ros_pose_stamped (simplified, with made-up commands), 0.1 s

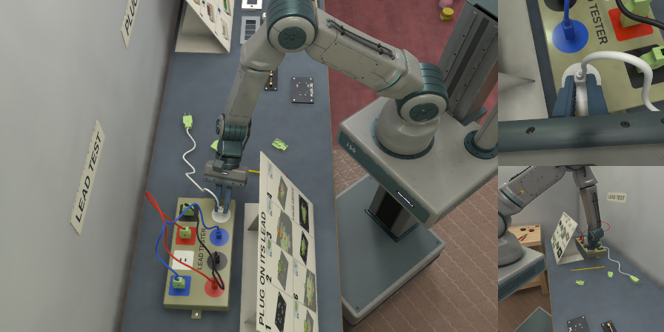R 532 -167 59, 49 42 -77, 66 -75 1, 13. Base. Camera 844 382 1238, -32 -44 -84, -80 60 -1
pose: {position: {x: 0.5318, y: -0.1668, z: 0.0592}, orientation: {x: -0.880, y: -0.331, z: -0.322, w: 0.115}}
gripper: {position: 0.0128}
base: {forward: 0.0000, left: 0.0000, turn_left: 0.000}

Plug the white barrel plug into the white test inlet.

pose: {position: {x: 0.5326, y: -0.1659, z: 0.0445}, orientation: {x: -0.885, y: -0.333, z: -0.306, w: 0.110}}
gripper: {position: 0.0000}
